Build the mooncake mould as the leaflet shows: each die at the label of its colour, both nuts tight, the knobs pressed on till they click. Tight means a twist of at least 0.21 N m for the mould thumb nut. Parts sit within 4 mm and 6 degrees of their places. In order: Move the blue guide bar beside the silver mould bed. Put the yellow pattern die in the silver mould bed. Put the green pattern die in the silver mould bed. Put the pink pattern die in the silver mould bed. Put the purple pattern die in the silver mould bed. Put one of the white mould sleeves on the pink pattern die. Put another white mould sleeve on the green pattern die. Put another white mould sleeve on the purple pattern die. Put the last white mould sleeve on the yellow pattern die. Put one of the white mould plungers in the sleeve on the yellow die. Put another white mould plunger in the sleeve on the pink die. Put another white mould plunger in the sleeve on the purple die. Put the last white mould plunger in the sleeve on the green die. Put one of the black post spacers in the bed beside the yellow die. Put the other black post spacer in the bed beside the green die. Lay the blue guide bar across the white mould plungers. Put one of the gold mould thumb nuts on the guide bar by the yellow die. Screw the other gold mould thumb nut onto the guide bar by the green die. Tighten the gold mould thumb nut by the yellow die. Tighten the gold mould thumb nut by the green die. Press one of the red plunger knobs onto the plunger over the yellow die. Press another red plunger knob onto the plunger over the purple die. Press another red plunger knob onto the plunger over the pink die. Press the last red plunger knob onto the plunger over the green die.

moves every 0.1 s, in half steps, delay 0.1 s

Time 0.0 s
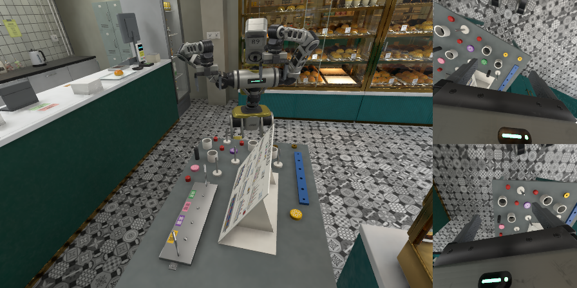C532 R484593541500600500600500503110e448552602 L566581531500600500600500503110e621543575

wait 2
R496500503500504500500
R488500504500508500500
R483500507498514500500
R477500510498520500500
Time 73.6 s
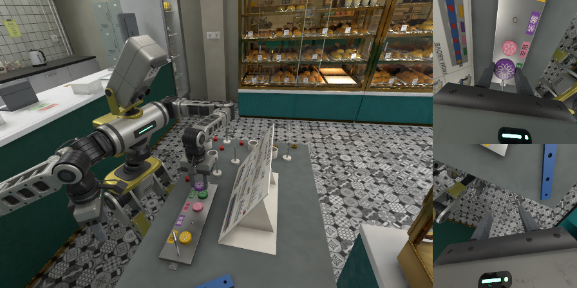C532 R417627348500600500537500407057e349597340 L476646405500600501404499527043e504596473

L473558423498494501500
L478554433
L483548447497496499500
R500500500 L489536466
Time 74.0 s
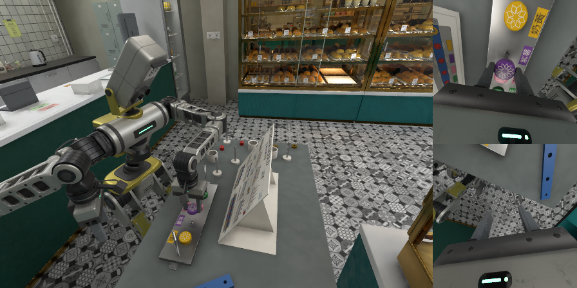C532 R417627348500600500537500407057e350597340 L470658389500600501403500524043e495602458

L494524483
L499512492
L499504498
hold
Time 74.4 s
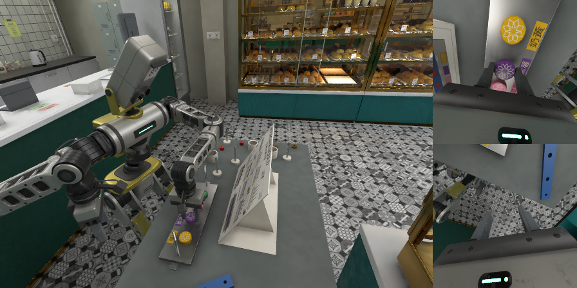C532 R417627348500600500537500407057e350597340 L469663385500600500403500523043e491605454

hold
hold
L500504500
L502508499
L501512497
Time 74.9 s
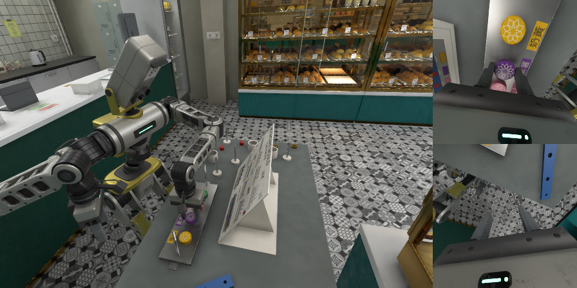C532 R417627348500600500537500407057e349597340 L469664385500600500403500523043e491606454

L501514497
L500514500
L500512500
L500510500
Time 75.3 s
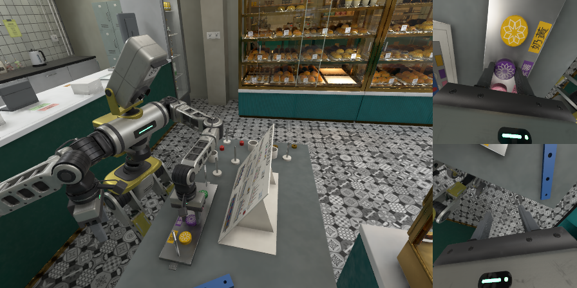C532 R417627348500600500537500407057e349597340 L469667385500600500403500523043e491607454

L500508500
L500506500
hold
hold
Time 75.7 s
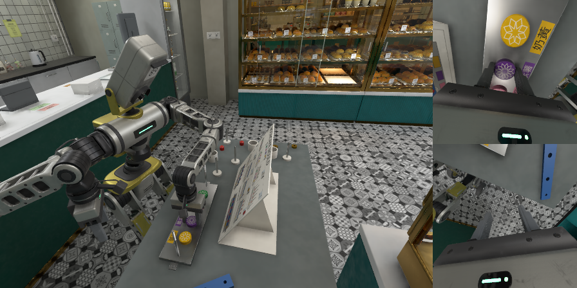C532 R417627348500600500537500407057e349597340 L469668385500600500403500523043e491608454

hold
hold
L500500500500500500514
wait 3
L500494500
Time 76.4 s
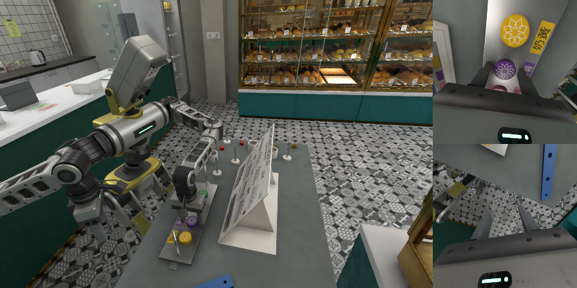C532 R417627348500600500537500407057e349597340 L469668385500600500403500523057e491608454

L500484500
L504468505
L509452516500498500500
L519440532500496500520
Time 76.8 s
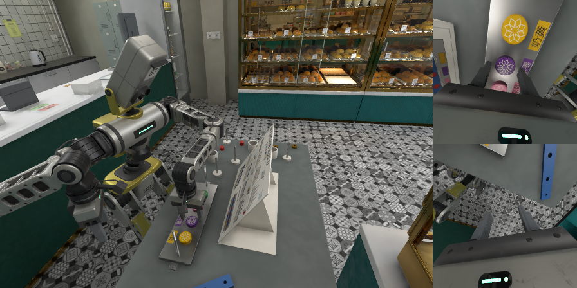C532 R417627347500600500537500407057e349597340 L470663386500600500403500523057e491606454

L530436547501494502500
L539438561501494502500
L544446572500494500500
L548450577502492499500
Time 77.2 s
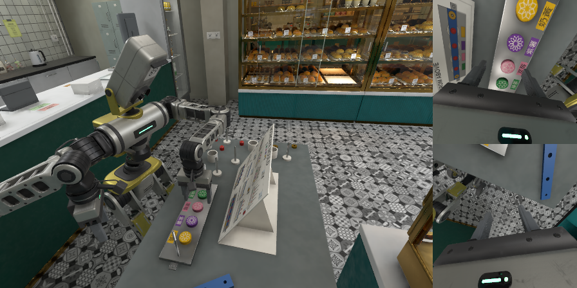C532 R417627347500600500537500407057e349597340 L477649397500600499402500519077e499599464

L551452578502490499500
L549452581500492500500
L550452583503492501500
L551456580503492501500
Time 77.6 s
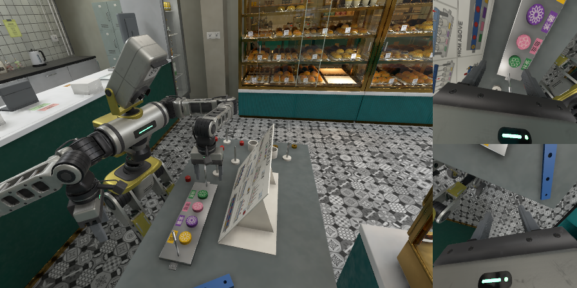C532 R417627348500600500537500407057e349597340 L489637417500600500401500511077e508593486

L551462580500492500500
L551470585500492500500
L554478588502490499500
L556486587503490501500e495486588
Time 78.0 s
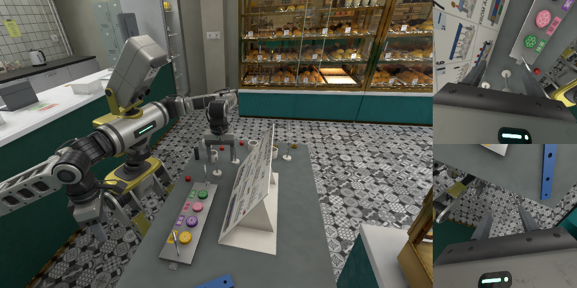C532 R417627348500600500537500407057e349597340 L499630433500600499400500506077e510591501

L556490589503492501500e488482592
L554490590500490500500e483492590
L554492590500490500500e479502585
L556496589502492499500
